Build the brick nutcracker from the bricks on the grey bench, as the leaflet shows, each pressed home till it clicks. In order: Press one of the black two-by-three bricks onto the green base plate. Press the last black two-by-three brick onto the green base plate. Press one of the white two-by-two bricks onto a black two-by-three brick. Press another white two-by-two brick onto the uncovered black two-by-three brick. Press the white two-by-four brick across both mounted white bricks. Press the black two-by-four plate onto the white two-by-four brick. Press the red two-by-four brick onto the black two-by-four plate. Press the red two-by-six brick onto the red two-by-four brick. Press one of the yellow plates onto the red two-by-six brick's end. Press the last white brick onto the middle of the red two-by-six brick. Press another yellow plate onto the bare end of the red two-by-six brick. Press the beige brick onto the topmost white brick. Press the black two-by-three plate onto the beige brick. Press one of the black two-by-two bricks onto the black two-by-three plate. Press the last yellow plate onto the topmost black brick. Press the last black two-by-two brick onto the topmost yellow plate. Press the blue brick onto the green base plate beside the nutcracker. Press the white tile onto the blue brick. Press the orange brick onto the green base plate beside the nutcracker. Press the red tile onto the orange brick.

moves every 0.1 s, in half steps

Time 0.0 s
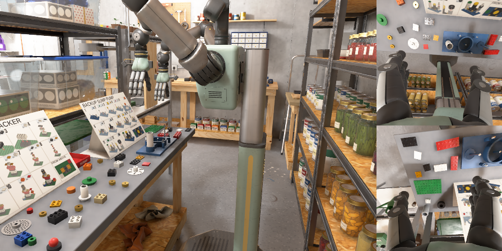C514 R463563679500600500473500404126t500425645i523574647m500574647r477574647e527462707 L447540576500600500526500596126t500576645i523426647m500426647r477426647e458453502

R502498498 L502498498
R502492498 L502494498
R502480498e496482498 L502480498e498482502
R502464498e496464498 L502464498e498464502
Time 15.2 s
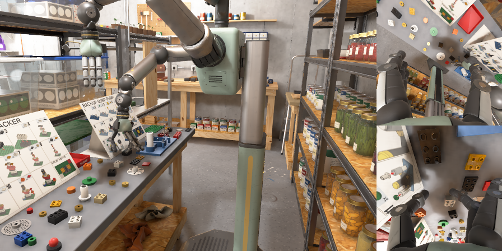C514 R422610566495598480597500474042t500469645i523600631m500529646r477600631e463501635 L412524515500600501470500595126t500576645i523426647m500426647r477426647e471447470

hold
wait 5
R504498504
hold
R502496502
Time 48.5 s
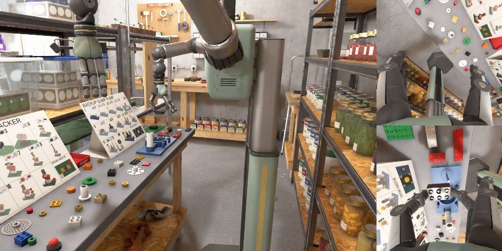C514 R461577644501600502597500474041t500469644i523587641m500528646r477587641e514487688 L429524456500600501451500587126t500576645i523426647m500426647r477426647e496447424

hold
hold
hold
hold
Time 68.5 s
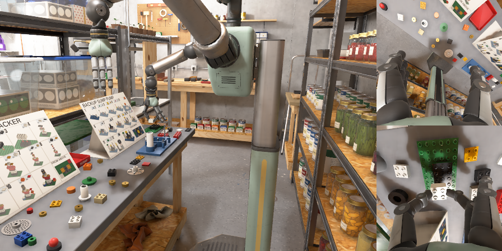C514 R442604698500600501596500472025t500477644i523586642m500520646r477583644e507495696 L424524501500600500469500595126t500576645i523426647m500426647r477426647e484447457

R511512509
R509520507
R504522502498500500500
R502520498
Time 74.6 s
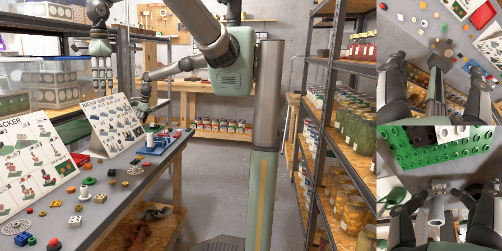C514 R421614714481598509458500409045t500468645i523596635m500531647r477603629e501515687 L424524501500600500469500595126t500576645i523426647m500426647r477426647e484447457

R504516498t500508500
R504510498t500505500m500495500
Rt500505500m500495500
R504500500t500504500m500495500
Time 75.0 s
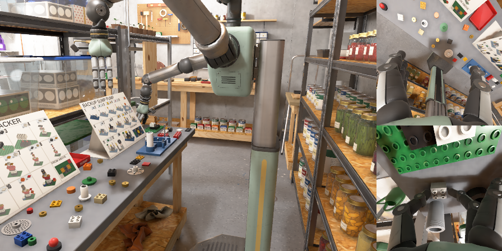C514 R421617714481598509459500409033t500474645i523600631m500525646r477603629e500516685 L424524501500600500469500595126t500576645i523426647m500426647r477426647e484447457

Rt500502499m500496499r500499501
Rt500511497i500500499m500484495r500496504
Rt500520493i500497502m500471487r500494505
Rt500524490i500494505m500466483r500494505
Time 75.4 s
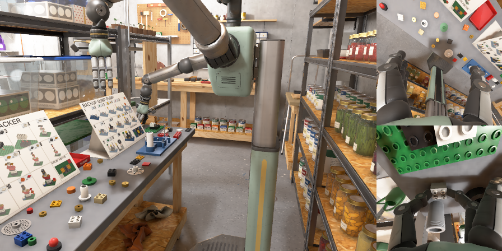C514 R422617714481598509459500409026t500477644i523598634m500521646r477600631e500517685 L424524501500600500469500595126t500576645i523426647m500426647r477426647e484447457

Rt500521491i500495504m500469485r500494505
R504494498t500519493i500496503m500472488r500494505
R504482498t500517494i500496502m500474489r500493505
R504468500500502500500t500519493i500497502m500470487
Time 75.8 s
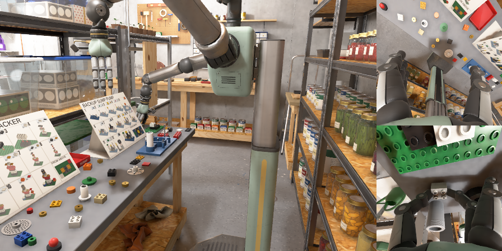C514 R422616714481598509458500409025t500478644i523591639m500521646r477593637e500516686 L424524501500600500469500595126t500576645i523426647m500426647r477426647e484447457

R504458498500508500500t500524490i500498501m500465482e503476508
R508456495500518500500i500495503m500464481r500495503e509472511
R518460493500534500500t500525489i500495503r500495503
R527470490500546500500i500495503m500463481r500495503
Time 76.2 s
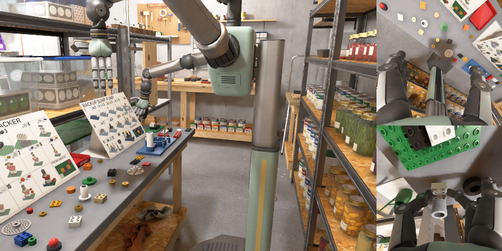C514 R423607714483598512445501416025t500478644i523586641m500521646r477587641e504510691 L424524501500600500469500595126t500576645i523426647m500426647r477426647e484447457

R533476488500554500500
R537482487500560500500i500497501r500497501
R535484485500562500500
R535484485498564500500i500498501r500497501
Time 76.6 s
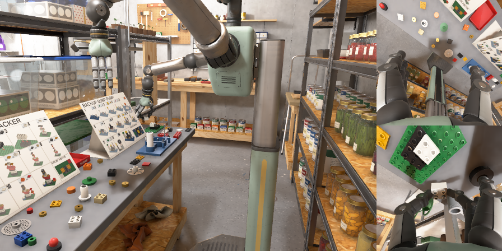C514 R430603711489598518415501448025t500478644i523582643m500521646r477582643e508510695 L424524501500600500469500595126t500576645i523426647m500426647r477426647e484447457

R535486485498564500500i500496502r500496502
R535488487500562500500e494492496
R533488490500556500500e490482497
R533486490500552500500e492478499
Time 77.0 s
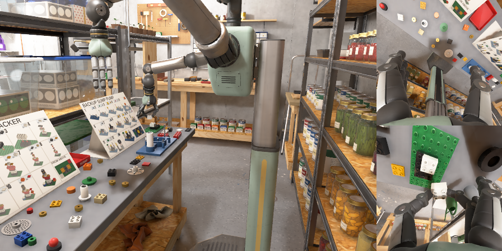C514 R438600709498598521400500492025t500478644i523579645m500521646r477579645e508508695 L424524501500600500469500595126t500576645i523426647m500426647r477426647e484447457

R531490490500546500500e494478498
R529492490500540500500e494480498
R526498492500532500500e496482498
R520504495500524500500e492490497
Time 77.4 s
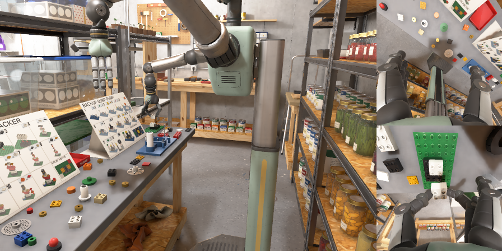C514 R444599707505598520403500522025t500478644i523579645m500521646r477579645e509504696 L424524501500600500469500595126t500576645i523426647m500426647r477426647e484447457

R512510497e490496495
R504514498e491496493
R502510498500500500500
hold
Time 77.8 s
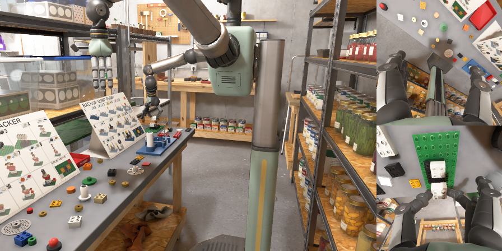C514 R445602706506598520404500527025t500478644i523579645m500521646r477579645e508503696 L424523501500600500469500595126t500576645i523426647m500426647r477426647e484447457

R504500500
hold
hold
R502498500
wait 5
R502502500
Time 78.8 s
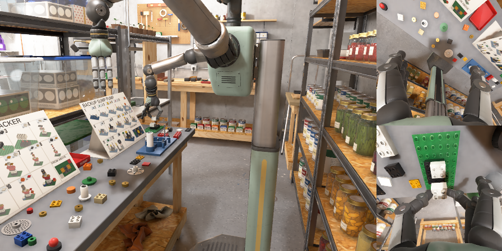C514 R445602707506598520404500527025t500478644i523579645m500521646r477579645e508503696 L424524501500600500469500595126t500576645i523426647m500426647r477426647e484447457

R502506500
R504512500
R504516500
R502518500
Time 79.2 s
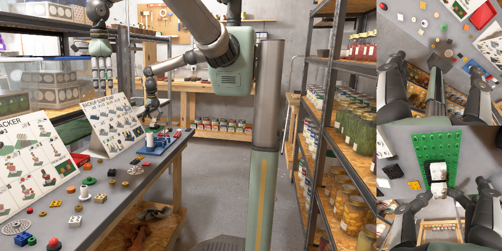C514 R445605707506598520404500527025t500478644i523579645m500521646r477579645e507504695 L424524501500600500469500595126t500576645i523426647m500426647r477426647e484447457

R500516500
R502514498
R502512498
R502510498
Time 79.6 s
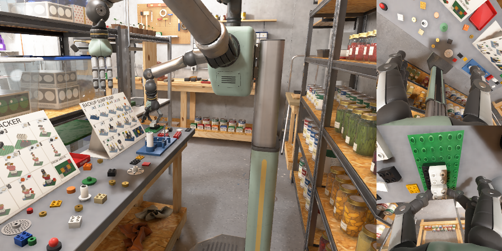C514 R445608707506598520404500527025t500478644i523579645m500521646r477579645e507506694 L424524501500600500469500595126t500576645i523426647m500426647r477426647e484447457

R502506498
R502504500
R502504500
R504506500
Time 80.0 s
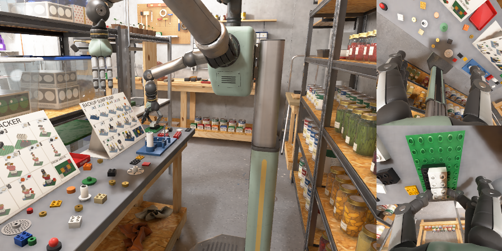C514 R445610706506598520404500527025t500478644i523579645m500521646r477579645e506507694 L424524501500600500469500595126t500576645i523426647m500426647r477426647e484447457

R504508500
R506512500
R506518502498500498500
R506522504
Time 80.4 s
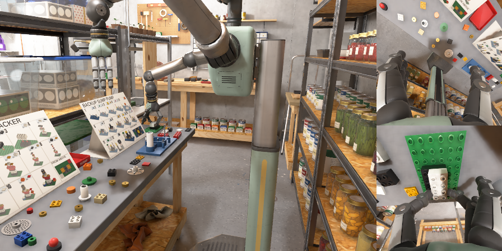C514 R445611706506598520404500527025t500479644i523579645m500521645r477579645e506508693 L425524501500600501469500595126t500576645i523426647m500426647r477426647e484447457

R508522503
hold
hold
hold
R504508502t500512496m500480493
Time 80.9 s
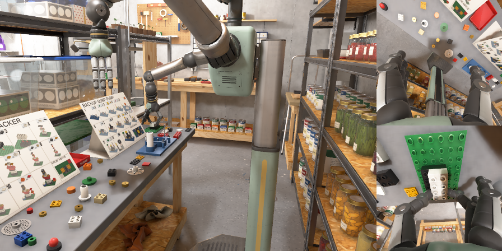C514 R445611706506598520404500527025t500479643i523579645m500521645r477579645e506508693 L425524501500600501469499595126t500576645i523426647m500426647r477426647e483447457

R504496500500500500500t500501500m500499500
R504494500t500499500m500500501
Rm500501500
hold
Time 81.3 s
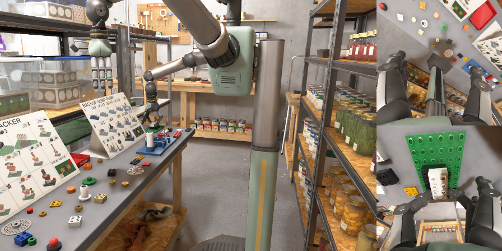C514 R445611707506598520404500527029t500477644i523579645m500523646r477579645e507508694 L424524502500600500469500595126t500576645i523426647m500426647r477426647e483447457

R504494498t500500499m500500499
R502484498t500496500i500502499m500504500r500502499
R502472498t500492500i500512493m500506500r500512493
R504466496t500492501i500514492r500516490
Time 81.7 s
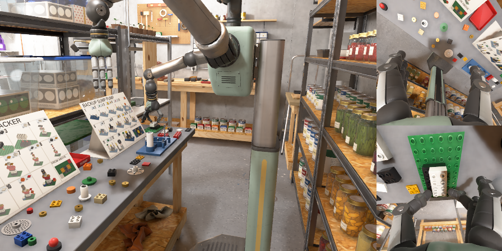C514 R445608706506598520404500528035t500474644i523581644m500527646r477581644e507506695 L424524501500600500469500595126t500576645i523426647m500426647r477426647e484447457

R509462491498500500500t500496501i500515491m500502500r500516490
R520470473494498502500t500496501i500513491m500502501r500512492e519478517
R533482454492496503500i500510492r500508494e525476520
R546492439490496503500r500506495e530484522
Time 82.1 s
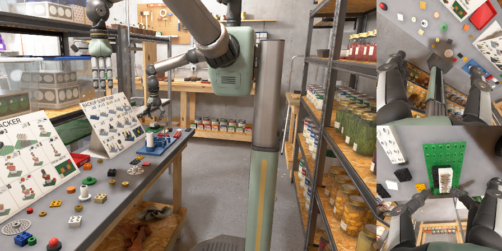C514 R448602702504598517404500526043t500469645i523598634m500530647r477598633e512501699 L424524501500600500469500595126t500576645i523426647m500426647r477426647e484447457

R549496428486496503500m500501500e540492523
R551502426484494503500i500504496
R547506431484494503500
R544512437486496503500
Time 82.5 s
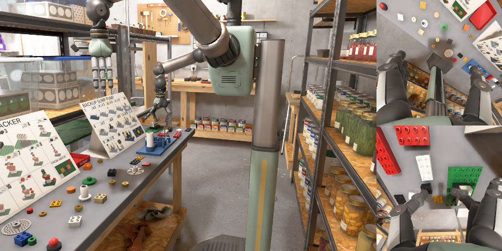C514 R460602685501600506402500522046t500468645i523600632m500531647r477602629e521501704 L424524501500600500469500595126t500576645i523426647m500426647r477426647e483447457

R534516447488498503500i500503498
R526524464492498501500
R513528483494498500500i500503497
R506526494i500501499
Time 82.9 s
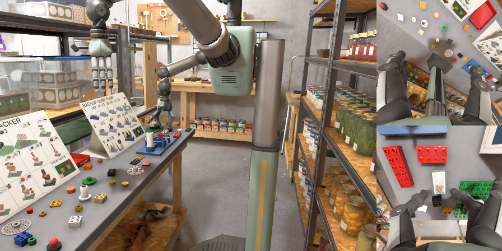C514 R465607677500600500402500520046t500468645i523602630m500531647r477602629e525504706 L424524501500600500469500595126t500576645i523426647m500426647r477426647e483447457

R504518498
R502510500
hold
hold
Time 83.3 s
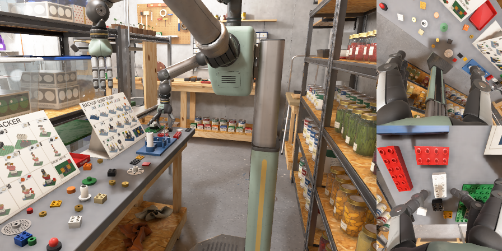C514 R465610676500600500402500520046t500468645i523602629m500531647r477602629e525506705 L424524501500600500469500595126t500576645i523426647m500426647r477426647e483447457

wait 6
R502500500
hold
hold
hold
R500504500
R498510500502500500500
R500518500
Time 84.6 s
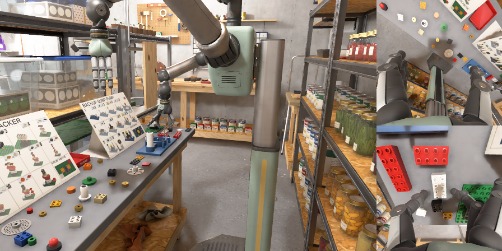C514 R465611677500600500402500520046t500468645i523602629m500531647r477602629e524506705 L424524501500600500469500595126t500576645i523426647m500426647r477426647e483447457

R502524498t500502500m500498500
R502522500t500505500m500494500
R502516500
R502510500t500505500m500495500
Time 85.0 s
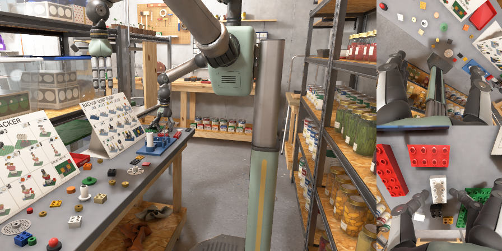C514 R465616677500600500402500520039t500471645i523602629m500527647r477602629e523509704 L424524501500600500469500595126t500576645i523426647m500426647r477426647e483447457

Rt500505500m500495500
R502500500t500505500m500495500
Rt500501500m500498500
Rt500507498i500498502m500489496r500498502
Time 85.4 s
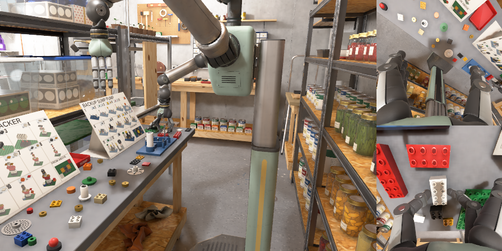C514 R465617677500600500402500520030t500475645i523602629m500523647r477602629e523509704 L424524501500600500469500595126t500576645i523426647m500426647r477426647e483447457

Rt500514496i500494505m500479492r500495505
Rt500518494m500474489r500494505
Ri500494505r500494505
R502496500i500494505m500477491r500494505
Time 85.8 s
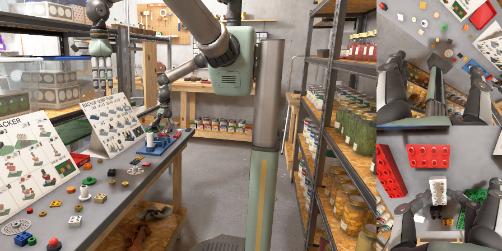C514 R465617677500600500402500520026t500477645i523597634m500520646r477597634e523509704 L424524501500600500469500595126t500576645i523426647m500426647r477426647e483447457

R502486500t500515495i500493505m500479492r500494505e496490500
R502470500t500517494m500475490r500494504e502484504
R502456500t500524490m500465483e504478506
R500448502t500525489i500495503m500464482r500497502
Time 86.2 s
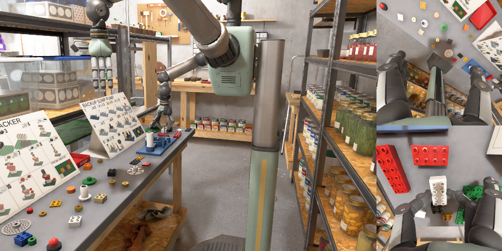C514 R465611677500600500402500520025t500477645i523590639m500520646r477590639e524506705 L424524501500600500469500595126t500576645i523426647m500426647r477426647e484447457

R489444515500502500500t500526488i500494503m500464481r500495503
R476444532500504500500i500494503
R463456551500504500500t500525489i500495503
R454470561500506500500i500495503m500463481r500497501
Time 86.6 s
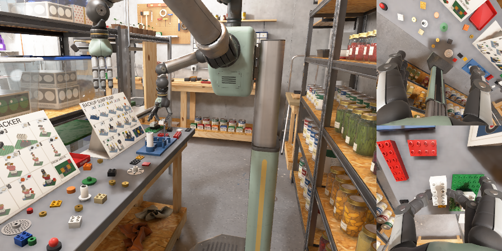C514 R459600683500600500403500522025t500478644i523583643m500520646r477585642e524501705 L424524501500600500469500595126t500576645i523426647m500426647r477426647e484447457

R450480566500506500500
R452486564500504500500i500498501r500497501
R460490557502504500500r500496502
R465494547502504500500r500495502e462492477
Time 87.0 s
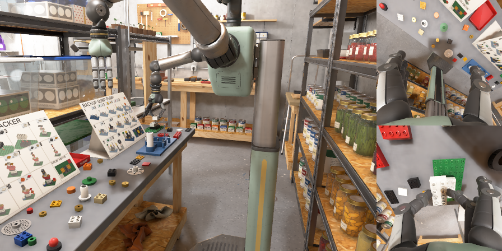C514 R449597697500600500404500526025t500478644i523580645m500520646r477582643e517500702 L424524502500600500469500595126t500576645i523426647m500426647r477426647e484447457

R474502536
R482508525
R493514515
R498512504
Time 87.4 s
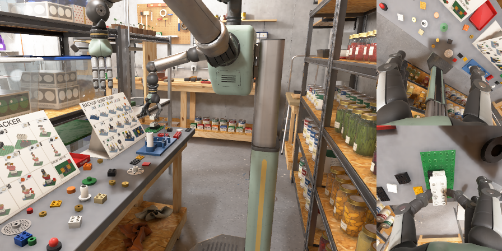C514 R444599703500600500404500527025t500478644i523580645m500520646r477578645e512500699 L424524501500600500469500595126t500576645i523426647m500426647r477426647e483447457

R504510500
R502504500500502502500
hold
hold
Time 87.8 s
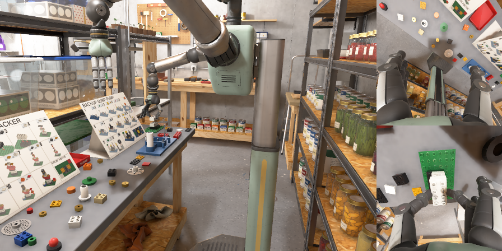C514 R444601703500600500404500528025t500478644i523580645m500520646r477578645e512501699 L424524501500600500469500595126t500576645i523426647m500426647r477426647e483447457

hold
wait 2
R504504500
R504512500
R504516500
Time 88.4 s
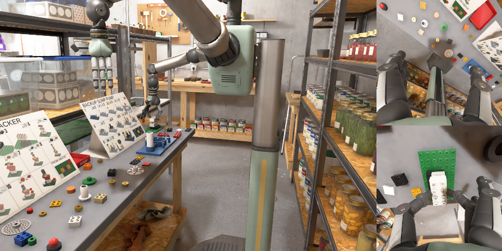C514 R444602703500600500404500528025t500478644i523580645m500520646r477578645e512502699 L424524501500600500469500595126t500576645i523426647m500426647r477426647e483447457

R504514498
R504512498
R502508500
R502506500
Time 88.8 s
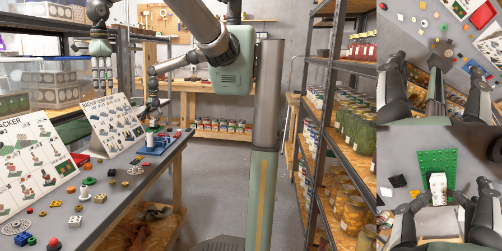C514 R444605703500600500404500528025t500478644i523580645m500520646r477578645e512503698 L424524501500600500469500595126t500576645i523426647m500426647r477426647e483447457

R502508500
R504516500500500498500
R508526501
R508532503500500496500
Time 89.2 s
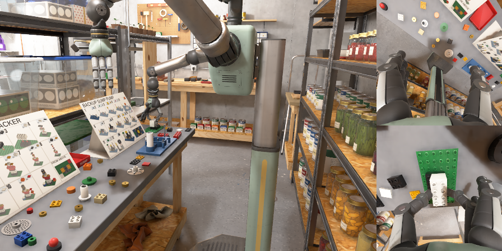C514 R444607703500600500404500528025t500478644i523580645m500520646r477578645e511504698 L425524501500600501469499595126t500576645i523426647m500426647r477426647e483446457

R510536503
hold
R510532503
hold
hold
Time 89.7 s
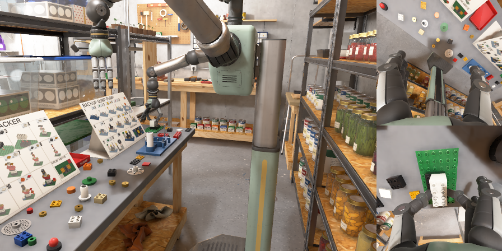C514 R444607703500600500404500528025t500478643i523580645m500520645r477578645e510505697 L425524501500600501469499595126t500576645i523426647m500426647r477426647e483446457

R506512502500500498500t500519493m500471488
R504494500500500500500t500507498m500489497
R504492498t500500499m500499500
R504494498t500500499m500501500
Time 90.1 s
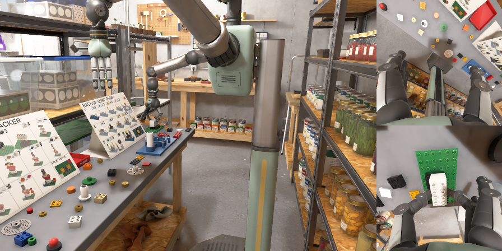C514 R444606704501600500404500528027t500476644i523580645m500521645r477578645e511504698 L424524502500600500469500595126t500576645i523426647m500426647r477426647e483447457

hold
R504494498t500500499
R502492498t500498500m500502500
R502490500t500494501i500507496m500506500r500508496
